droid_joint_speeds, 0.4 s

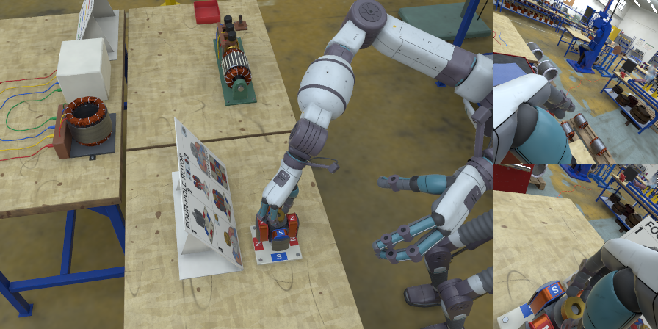R joints 141 30 -112 98 84 -46 37, 798 28 163, -1 -1 -100, 80 60 -2, 31, tips 22 31 153, 34 82 155, 8 83 154. L joints 33 131 28 124 -104 67 -26, 668 324 576, 81 -27 -52, -30 -95 3, 119, tips 21 14 152, 30 -130 154, 6 -130 154. Torso joints 384. Base. Camera 963 770 1267, -6 -65 -76, -100 10 0

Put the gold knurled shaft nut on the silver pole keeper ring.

[-0.02, 0.00, 0.00, 0.00, -0.02, 0.01, 0.01, 0.87, 0.000, 0.000, 0.000, 0.000, 0.000, 0.000, 0.000, 0.000, 0.000, 0.00, 0.00, 0.00, 0.00, 0.00, 0.00, 0.00, 0.00, 0.000, 0.000, 0.000, 0.000, 0.000, 0.000, 0.000, 0.000, 0.000, 0.000, 0.000, 0.000, 0.000]
